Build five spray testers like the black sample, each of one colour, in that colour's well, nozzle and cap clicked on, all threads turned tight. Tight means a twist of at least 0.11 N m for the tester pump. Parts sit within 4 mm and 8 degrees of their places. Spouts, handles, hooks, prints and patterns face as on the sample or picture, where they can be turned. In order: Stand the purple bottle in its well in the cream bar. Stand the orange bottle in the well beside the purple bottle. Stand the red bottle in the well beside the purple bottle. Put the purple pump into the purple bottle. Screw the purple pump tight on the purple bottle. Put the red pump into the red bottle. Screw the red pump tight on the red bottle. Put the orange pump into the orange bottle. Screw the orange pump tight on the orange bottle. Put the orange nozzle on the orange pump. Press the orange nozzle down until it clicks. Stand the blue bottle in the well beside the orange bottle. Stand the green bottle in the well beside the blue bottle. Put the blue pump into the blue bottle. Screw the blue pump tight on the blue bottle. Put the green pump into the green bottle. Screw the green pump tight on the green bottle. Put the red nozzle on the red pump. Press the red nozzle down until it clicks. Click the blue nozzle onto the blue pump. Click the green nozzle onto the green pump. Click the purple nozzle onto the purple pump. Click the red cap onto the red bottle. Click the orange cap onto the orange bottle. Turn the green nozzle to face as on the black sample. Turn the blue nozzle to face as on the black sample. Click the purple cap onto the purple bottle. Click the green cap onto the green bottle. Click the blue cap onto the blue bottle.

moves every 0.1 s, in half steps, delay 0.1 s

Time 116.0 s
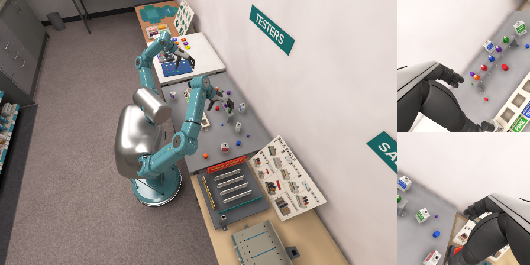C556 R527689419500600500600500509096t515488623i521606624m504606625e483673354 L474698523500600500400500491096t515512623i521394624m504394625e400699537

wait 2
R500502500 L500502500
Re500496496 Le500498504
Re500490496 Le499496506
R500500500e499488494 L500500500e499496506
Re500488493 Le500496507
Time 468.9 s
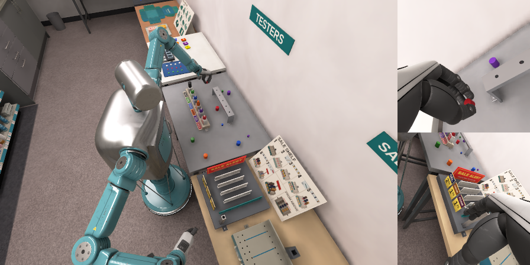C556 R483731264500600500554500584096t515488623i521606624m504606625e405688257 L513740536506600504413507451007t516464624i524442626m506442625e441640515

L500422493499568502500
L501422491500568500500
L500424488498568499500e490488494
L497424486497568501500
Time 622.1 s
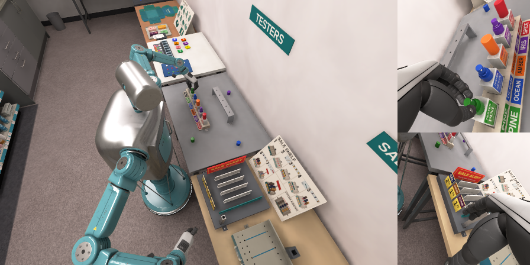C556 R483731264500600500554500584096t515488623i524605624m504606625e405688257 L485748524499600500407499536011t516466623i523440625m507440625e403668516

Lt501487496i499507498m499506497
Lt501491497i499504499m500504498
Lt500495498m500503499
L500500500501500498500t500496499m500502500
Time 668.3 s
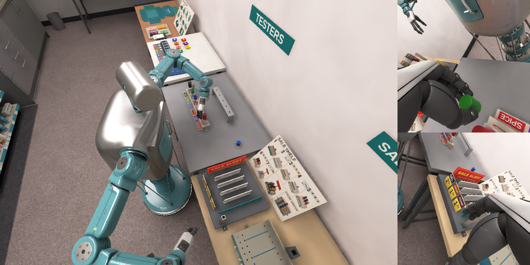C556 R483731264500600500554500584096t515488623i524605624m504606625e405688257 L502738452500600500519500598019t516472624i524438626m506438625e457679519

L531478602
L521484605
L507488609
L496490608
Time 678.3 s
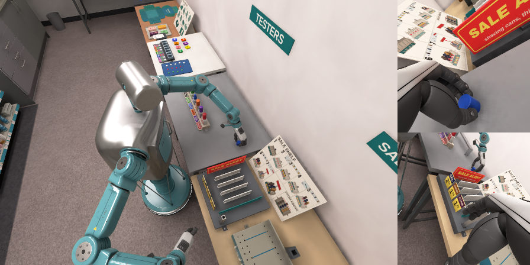C556 R483731264500600500554500584096t515488623i524605624m504606625e405688257 L565771414500600501438500578019t515471624i524437626m506437625e500696476

L494436510e497458531
L486424519499496502500
L473416535
L460418548500496500500
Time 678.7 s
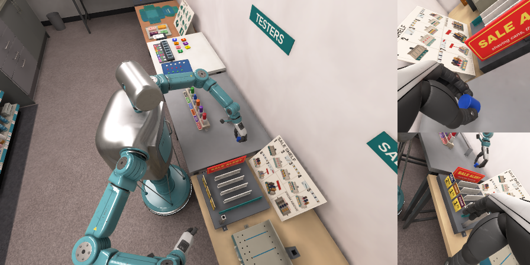C556 R483731264500600500554500584096t515488623i524605624m504606625e405688257 L564759416501600500436501577019t515471624i524438626m507437625e500688482

L451430559500496500500
L446442568499496502500
L442452574
L438460577499498502500
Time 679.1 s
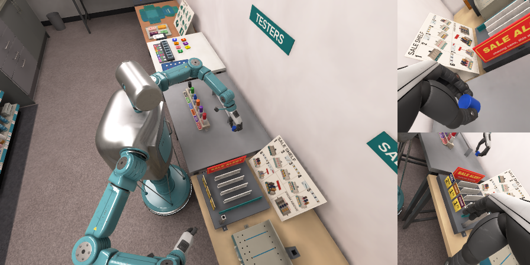C556 R483731264500600500554500584096t515488623i524605624m504606625e405688257 L554744428501600499434501575019t515471624i524438626m507437625e490680498

L436468580500496500500e419478565
L435474582500496500500
L435480582501496503500
L434484583501496503500
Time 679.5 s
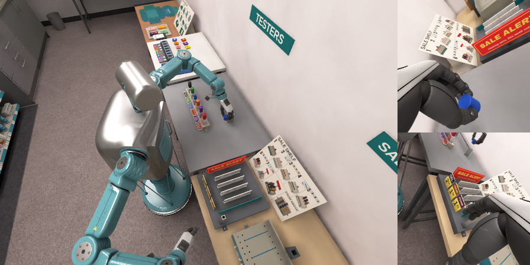C556 R483731264500600500554500584096t515488623i524605624m504606625e405688257 L540736445502600499432502573019t515471624i524438626m507437625e472675512

L434488583499496502500
L434490583
L434492583499498502500
L434494583499496502500
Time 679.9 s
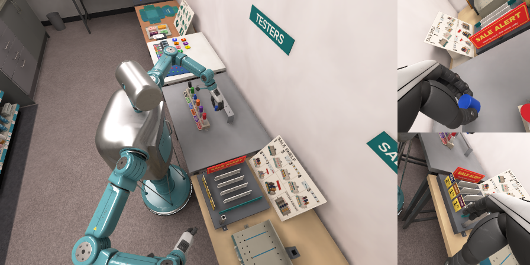C556 R483731264500600500554500584096t515488623i524605624m504606625e405688257 L526733463501600499430502571019t515471624i524438626m507437625e451675521

L434498583502496501500
L434498583502496501500e403502500
L434500583500496500500e404504492
L435502582499496502500e411506487
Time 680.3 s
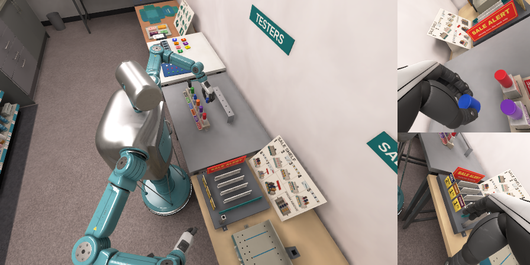C556 R483731264500600500554500584096t515488623i524605624m504606625e405688257 L511732481501600499428502569019t515471624i524438626m507437625e429674522

L434508583499496502500e423506483
L437512581e429504481
L443520573500496500500e445504482
L452528557e462506486
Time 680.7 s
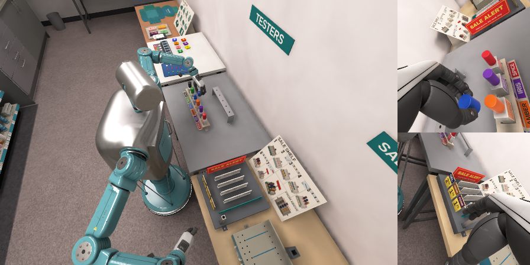C556 R483731264500600500554500584096t515488623i524605624m504606625e405688257 L498734498501600498426503567019t515471624i524438626m507437625e411675519

L472532537502498501500e479508492
L488532516
L497520505
L499508502
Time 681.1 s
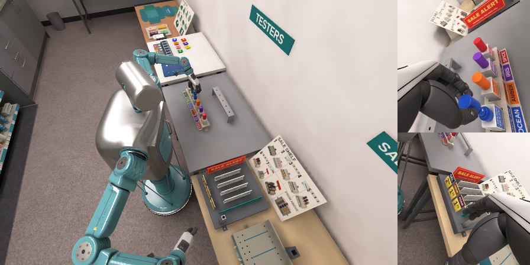C556 R483731264500600500554500584096t515488623i524605624m504606625e405688257 L490740507501600498425502566019t515471624i524438626m507437625e405677517

hold
hold
Lt502476492i498514495m499512495
L503502499t503470489i498517494m499515494
L503510499t503469488m499515493
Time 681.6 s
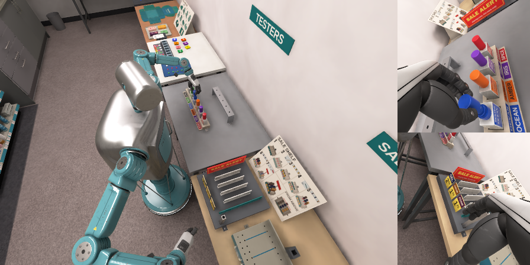C556 R483731264500600500554500584096t515488623i524605624m504606625e405688257 L490741507501600498425502566019t515471624i524438626m507437625e406677517

L500518500
L500522500t504469488
L500522500
L500520500
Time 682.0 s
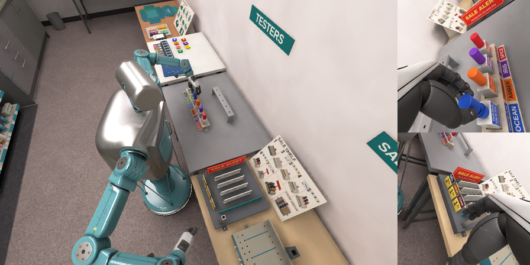C556 R483731264500600500554500584096t515488623i524605624m504606625e405688257 L490744507501600498425502566018t514471624i525439626m506437625e407677517

L500516500
L500516500
L500518500
L500520500
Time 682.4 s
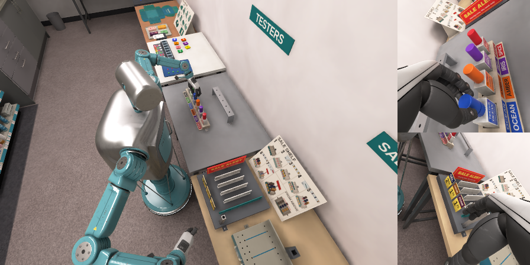C556 R483731264500600500554500584096t515488623i524605624m504606625e405688257 L491748507501600498425502566018t514471624i525439626m506437625e408677518

L499526502
L499532502t504468487i496516494m499513495
L499536502
L499534502499500502500
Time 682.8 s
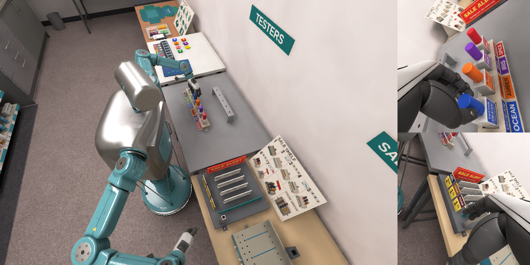C556 R483731263500600500554500584096t515488623i524605624m504606625e405688257 L491749507502600498425503566018t514471624i525439625m506438624e408678518

L496530502
L496522502
L498512503
L499506502
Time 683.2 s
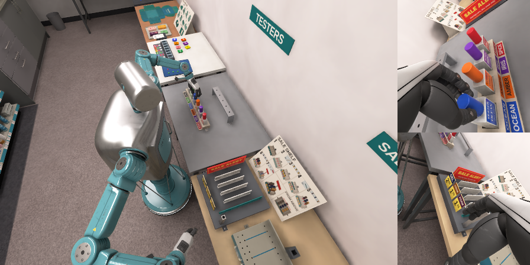C556 R483731263500600500554500584096t515488623i524605624m504606625e405688257 L491749507502600498425503566018t514471624i525439625m505438624e408678518

L499500502
L499500502
hold
hold
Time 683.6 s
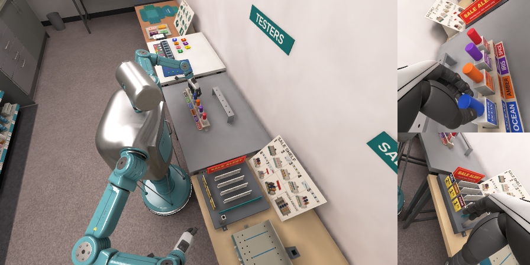C556 R483731264500600500554500584096t515488623i524605624m504606625e405688257 L491748507501600498425502566018t514471624i525439626m505437625e408677518

Lt502483495i498508497m500507497
L500500500t500501500i500501500m500501500
L500498500i500499500m500499500
L499494502500498500500t500501500i500499500m500499500
L499480502500494500500t500501500i500498500m500498500
L501464498500490500500t500502500i500497500m500497500
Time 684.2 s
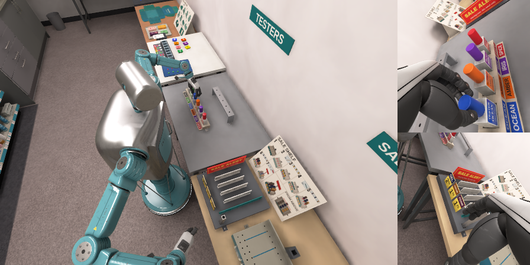C556 R483731264500600500554500584096t515488623i524605624m504606625e405688257 L491747507501600498424502565023t513474624i525437626m505435625e407677517

L512444489502486501500t501507500i500490500m500491500e484490495
L525432478502480501500t501512500i499486500m501486500
L549438460500476500500t501514500i499484500m501484500
L567454443500476500500t501510500m501490500
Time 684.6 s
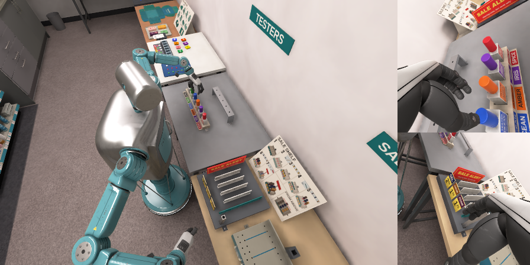C556 R483731264500600500554500584096t515488623i524605624m504606625e405688257 L494735504501600499417502555042t514482624i525425626m506424625e405675517

L578470436500476500500
L580480432499474502500
L581488431499474502500
L581494431500474500500
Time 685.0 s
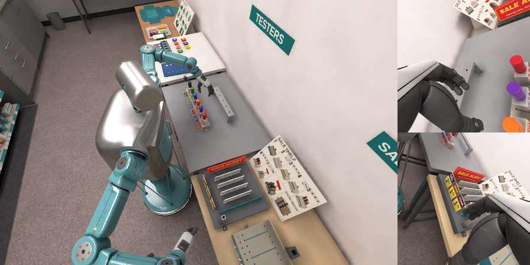C556 R483731264500600500554500584096t515488623i524605624m504606625e405688257 L511729490500600499408500539057t515489624i524418626m506417625e418672521

L574500438500476500500
L565504446500478500500
L546508460501484498500
L530510474501488498500
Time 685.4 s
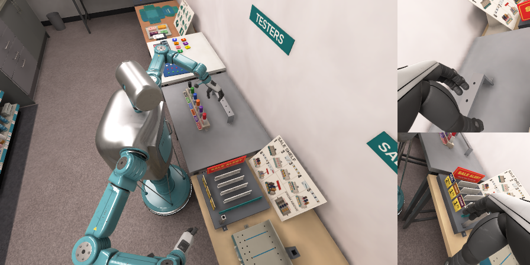C556 R483731264500600500554500584096t515488623i524605624m504606625e405688257 L526729478500600500403500524057t515489624i524418626m506417625e439673522

L515508488
hold
hold
hold
hold
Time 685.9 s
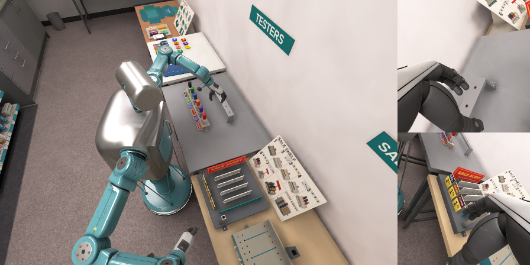C556 R483731264500600500554500584096t515488623i524605624m504606625e405688257 L529730475500600500402500520057t515489624i524418626m506417625e445674522

hold
L497502501
hold
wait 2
L493484507499502502500t500505500i500495500m500495500
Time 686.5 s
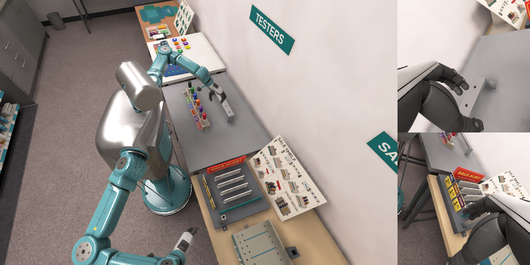C556 R483731264500600500554500584096t515488623i524605624m504606625e405688257 L528731475500600500402500520057t515489624i524418626m506417625e445674522

L480470516500504500500t500506500i500493500m500493500
L461466532500508500500
L442470547500510500500m500497500e420494504
L431478558500510500500e400500498
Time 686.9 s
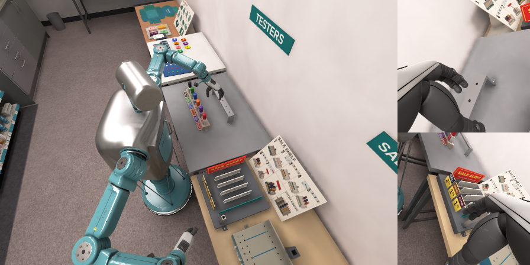C556 R483731264500600500554500584096t515488623i524605624m504606625e405688257 L522725480500600500403500524069t515495624i524411626m506411625e438673523

L423488563500510500500
L419494565499512502500
L418498567499512502500
L418498567500512500500
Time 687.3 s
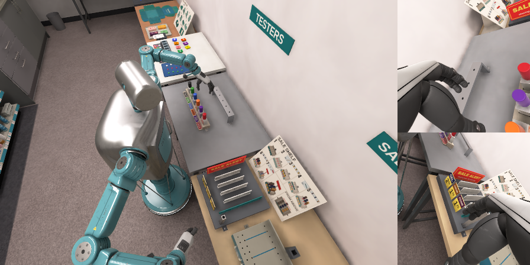C556 R483731264500600500554500584096t515488623i524605624m504606625e405688257 L506723494500600500405500532070t515495624i524411626m506411625e416673520

L418500567502512501500e415510466
L420500568502512501500
L420500568501512503500
L418500567499512502500
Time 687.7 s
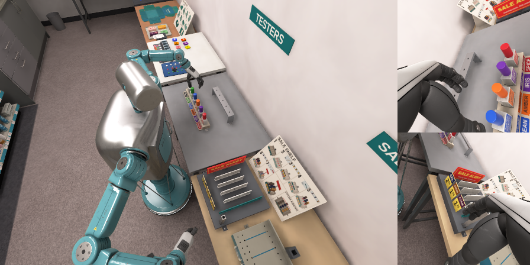C556 R483731264500600500554500584096t515488623i524605624m504606625e405689257 L488722508500600500408500540070t515495624i524411626m506411625e398674513

L419500565500512500500
L427502560502512501500
L439504552502510501500e479512484
L455510538501506503500e488514490
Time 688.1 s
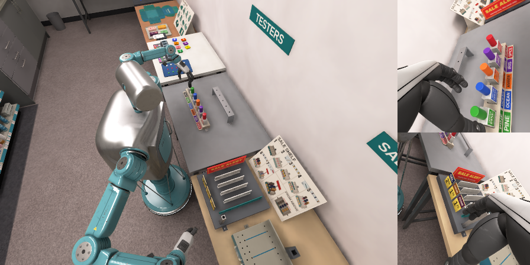C556 R483731264500600500554500584096t515488623i524605624m504606625e405689257 L472723521500600500412500547070t515495624i524411626m506411625e388676507

L470512526501504503500
L485510512
hold
L500500500500500500500
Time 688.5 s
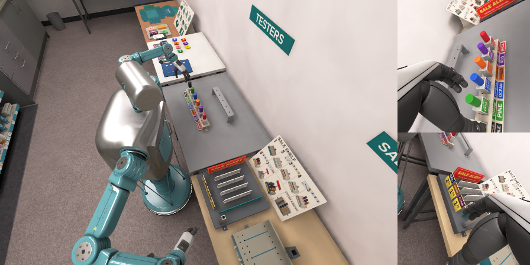C556 R483731264500600500554500584096t515488623i524605624m504606625e405688257 L466725526500600500413500550070t515495624i524411626m506411625e386679505

hold
hold
L500500500
hold
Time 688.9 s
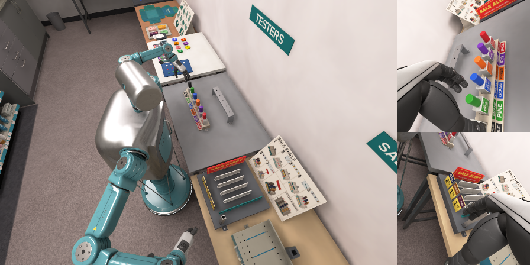C556 R483731264500600500554500584096t515488623i524605624m504606625e405688257 L466724526500600500413500550070t515495624i524411626m506411625e386679505

hold
hold
hold
hold
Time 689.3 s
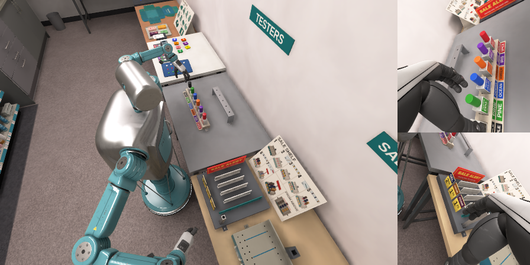C556 R483731264500600500554500584096t515488623i524605624m504606625e405688257 L466724526500600500413500550070t515495624i524411626m506411625e386679505

done
